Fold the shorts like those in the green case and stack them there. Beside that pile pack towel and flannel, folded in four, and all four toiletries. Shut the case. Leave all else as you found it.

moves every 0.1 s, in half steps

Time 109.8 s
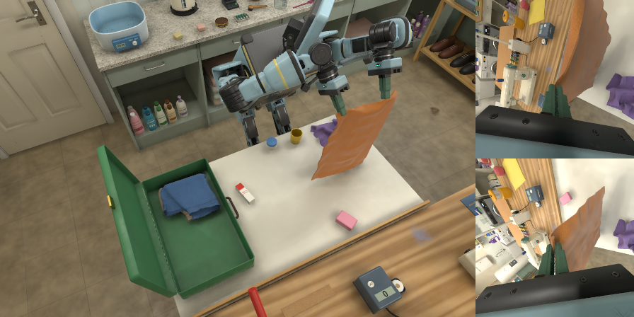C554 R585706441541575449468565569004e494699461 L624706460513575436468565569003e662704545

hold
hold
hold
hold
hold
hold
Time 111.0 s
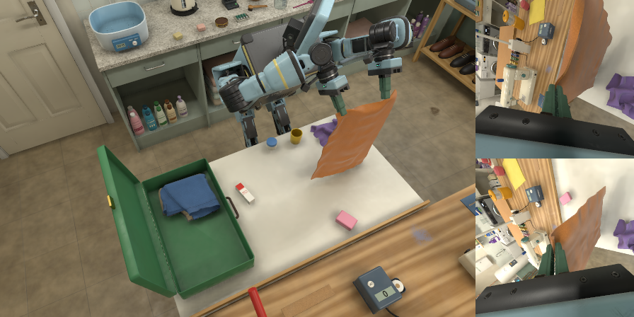C554 R585706441541575449468565569004e494699461 L624706460513575436468565569003e662704545

B497494500
L498498500500500500500 B493487500
L496498500 B489480500
B486475500
B484471500
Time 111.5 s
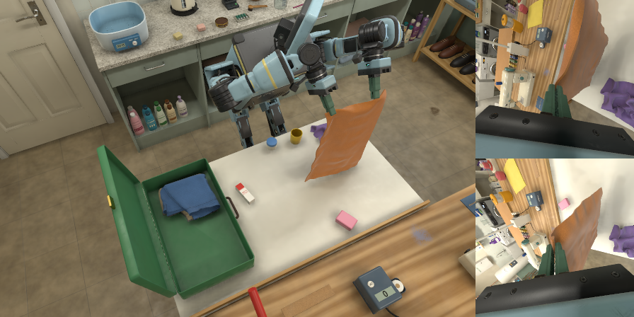C554 R574706442541575449468565569004e485699461 L614706460513576436468564569003e653704546

B482467500
B482466500
B482467500
B483469500
B485473500
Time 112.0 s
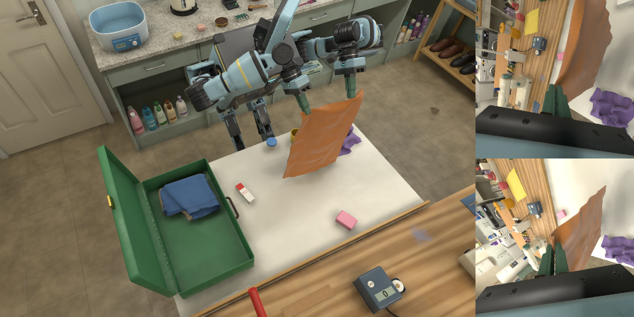C554 R554706443541575449468565569004e465699463 L593706462513576436468564569003e633704547

B488478500
B491484500
B495491500
hold
hold
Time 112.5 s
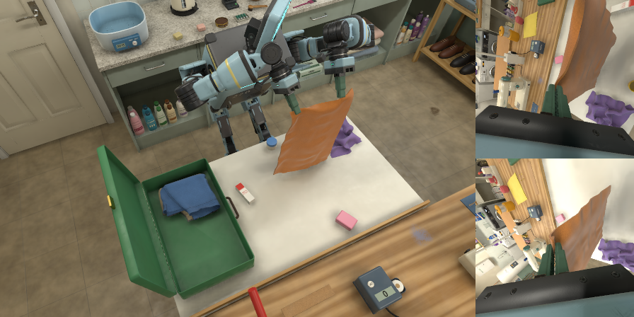C554 R547706444541575449468565569004e456699463 L586706462513576436468565569003e624704548

hold
hold
R498498500500500500500
hold
hold
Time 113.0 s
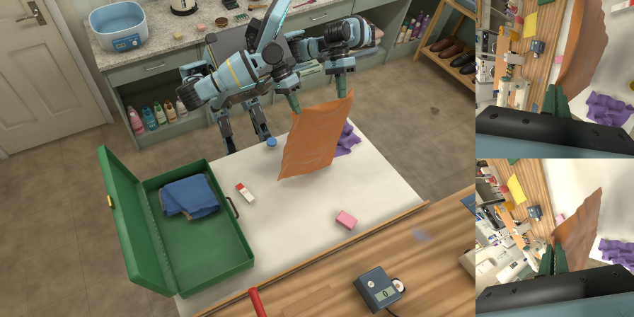C554 R547706443541576449468564570004e457699463 L587706462513576436468564569003e625704548

hold
hold
hold
hold
hold
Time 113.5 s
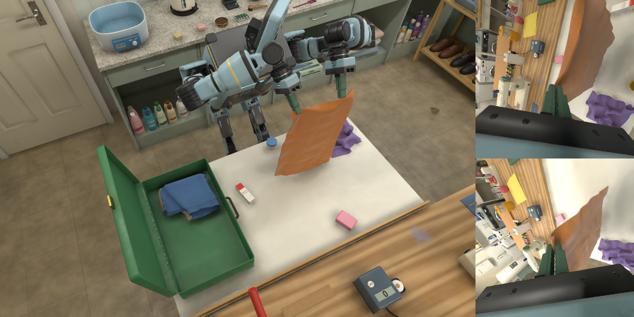C554 R547706444541576449468564569004e456699463 L587706462513576436468564569003e625704548

R482500524 L482498524
R464498546 L464494546
R458494552 L460492552
R462498546 L464494546
R470502538 L468498538502500500500
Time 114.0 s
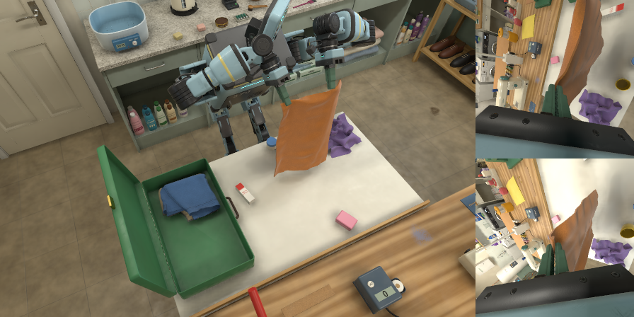C554 R539705454541575449468565569004e450697464 L579705472513575435468565569003e625701550

R474500530502500502500 L472498530
R476498526 L474496526502500502500
R478500524 L478496524
R482500518502500500500 L482498518
R486500514 L486500512502500500500
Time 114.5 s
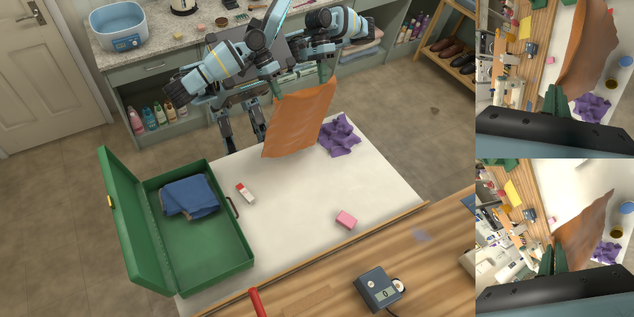C554 R533705461541577450467563570004e446697464 L572704479512576437467563570003e624699551

R490500510 L488500508
R492500508502500502500 L492498508502500502500
R494500506 L494498506
R498500502 L498500502502500500500
R502506494502500500500 L502506494502500500500
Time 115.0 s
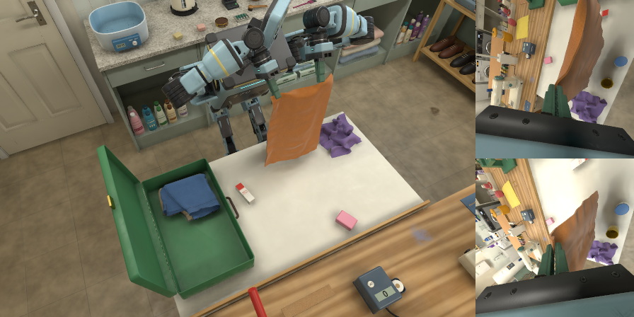C554 R531706463540578451467562571004e445696465 L571704481512578438467562571003e623698551

R506512484504500502500 L506512486504500502500
R512520474504500502500 L512520474504500502500
R516528468504500502500 L516528466504500502500e504512492
R518532464504500502500 L518532464504500502500
R518532462504500502500e504518488 L518532464504500502500
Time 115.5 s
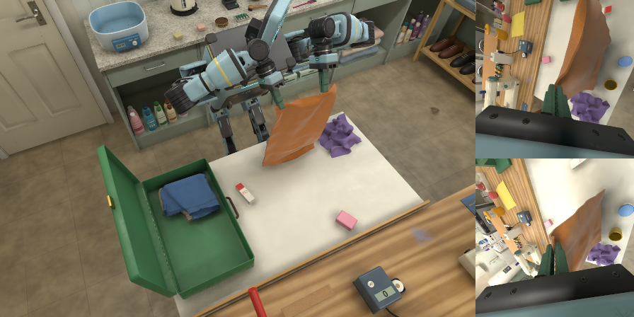C554 R535712455538581455465558574004e447700462 L574711473510581442465558574003e623701548

R518534462504500502500e504518488 L518536462504500502500
R516536462504500502500e506522486 L516538462504500502500
R518540462506500502500e510524486 L518540462506500502500
R520542462506500502500 L518542460506500502500
R520544460506500502500 L520546460506500504500
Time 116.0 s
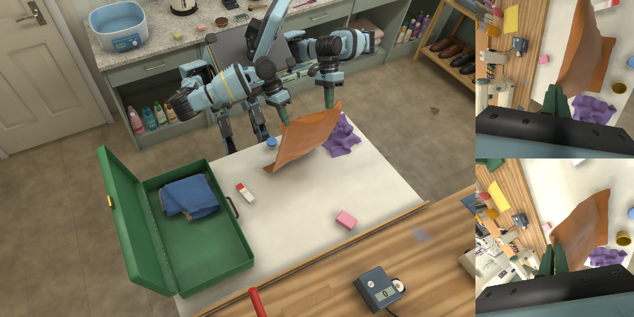C554 R540723444536583459464554577004e449706458 L579722462508584446464553577003e624707543

R520548458506500502500 L520546460506500504500
R518548458506500502500 L520546458506500502500
R518546460506500502500 L520546458506500502500
R518544462506500504500 L518546460504500502500
R518542462506500504500 L518542464504500502500
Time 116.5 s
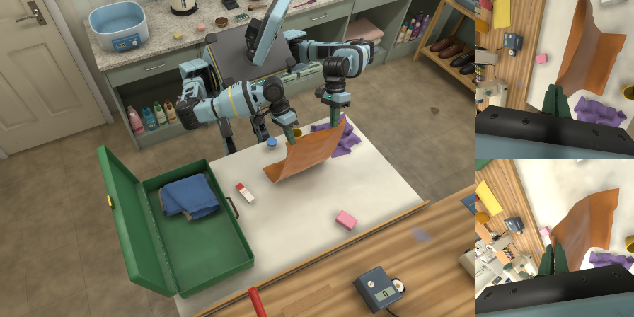C554 R545736433534587463463548579004e453714455 L584734451506587450463548579003e624714538

R518538464506500502500 L518540466504500504500
R516538466 L516538466506500504500
R514536466504500502500 L516536466
R514536468506500502500 L514536468504500502500
R516534470506500502500 L516536470504500502500
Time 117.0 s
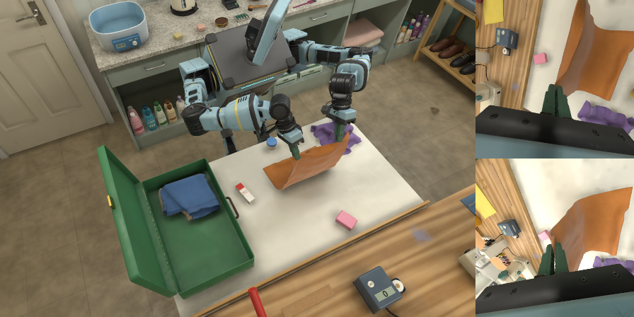C554 R549745425533589467462544581004e458719453 L588744443504589454462544581003e623720532

R516534468504500502500 L516536470504500502500
R514534468504500502500 L514532468504500502500
R514534470504500502500 L514532470504500502500
R512532472504500502500 L514532472504500502500
R514530472 L514532472504500502500
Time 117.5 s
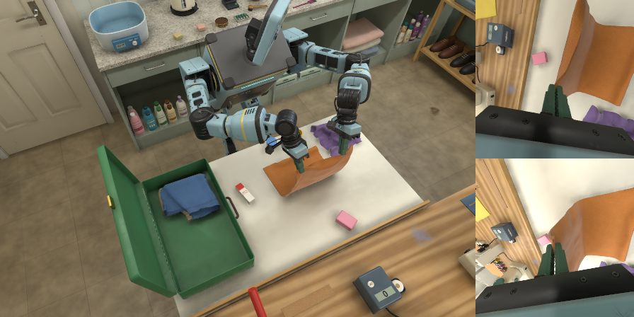C554 R553755416530591471461540583004e464724452 L593754434502591458461539583003e620725527

R514528472504500500500 L512530472
R512528476504500502500 L510526476502500500500
R506518486 L508516486
R502504496500500500500 L502504496502500500500
hold
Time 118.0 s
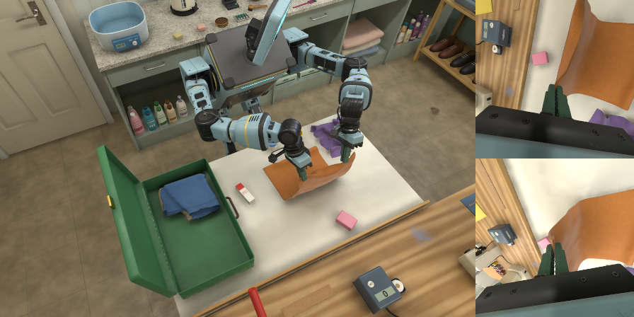C554 R555760411530591473461538584004e469727453 L594758430502591460461538584002e617727524

hold
hold
hold
R502500500 L502500500
R502500500502500500500
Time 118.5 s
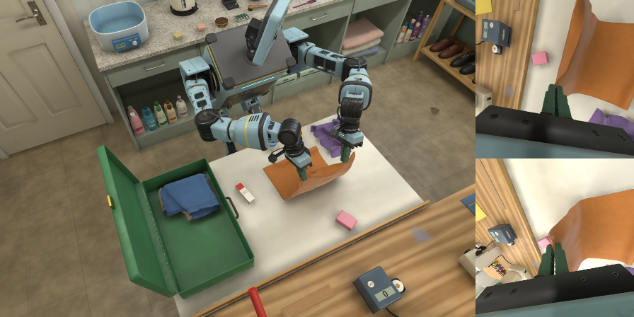C554 R555760411530591473461538584004e469727453 L595758430502591460461538584002e617727524

R502500500 L502500500
hold
hold
hold
R492500510 L494502510502500502500
R484502518502500502500 L490504522
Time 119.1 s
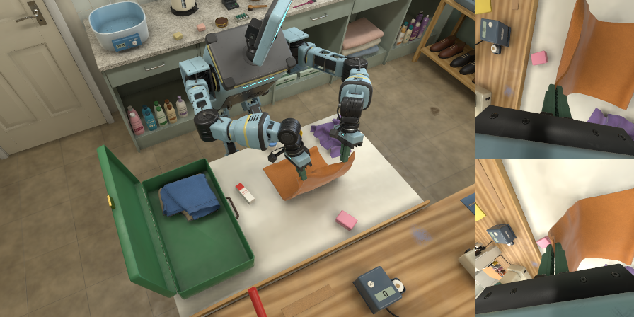C554 R555760413530592473461538584004e468727452 L594759431501592460461537584002e617727524

R482504522 L486506526
R482508524 L486508526502500500500
R482510526504498502500 L486512528504498502500e514498514
R482512526 L486514528e514496514
R482512526504500502500 L486514530504500502500
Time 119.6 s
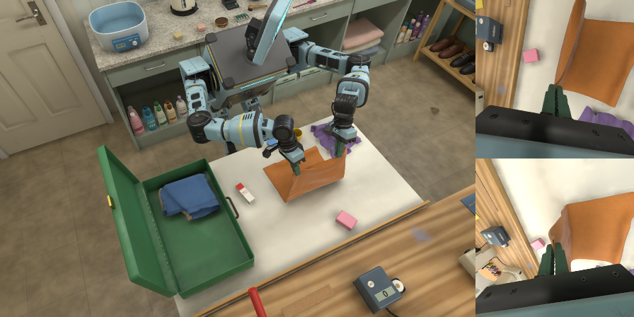C554 R550762419529592475460535584004e461728451 L590761439501592462460535584002e622727528

R482516526504500502500 L484516532
R482518530 L484518532504500502500
R482520530504498502500e474500498 L484522532
R480526532e474502498 L482528534504498502500
R480530534504500502500 L482532536504498502500
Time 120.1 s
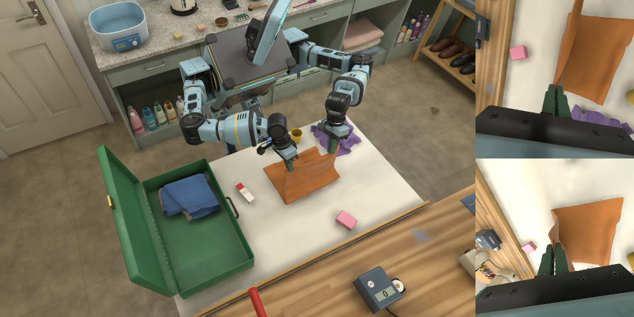C554 R545768428528593478459533585004e455729450 L586768448500593464459533585002e626730532

R480536534504500502500 L482536536504498502500
R480536532504498502500 L482536536504498502500
R480538532506498502500 L482540534
R482536532 L484538534504500500500
R482536530504498502500 L484538534506500502500e510508510
